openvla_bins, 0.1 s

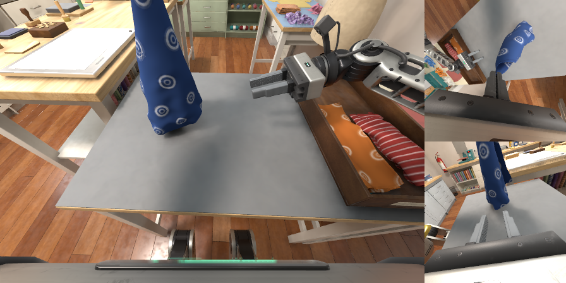R 105 -128 362, -95 17 26, 3 -79 61, 34. L -105 -291 190, 42 56 72, -70 -31 65, 2. Base. Head 0 53. Camera 352, 0 -61 -80

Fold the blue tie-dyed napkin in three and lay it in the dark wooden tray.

128 128 128 128 128 128 78 128 128 128 128 128 128 0 128 128 128 128 128
